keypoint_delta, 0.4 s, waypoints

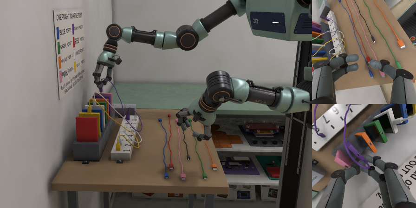R -238 334 1471, -25 93 -26, -56 -36 -75, 0, tips 0 -5 144, 12 11 147, -12 -3 143. L 116 401 1081, -28 78 56, 73 55 -41, 22, tips 0 20 129, 12 -19 131, -12 -19 130. Base. Camera 1398, 0 27 96, 100 -1 0

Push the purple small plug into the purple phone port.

R501506502499501505498501505t500527481i500473486m500484490 L500500500t500500500i500500500m500500500 B500500500
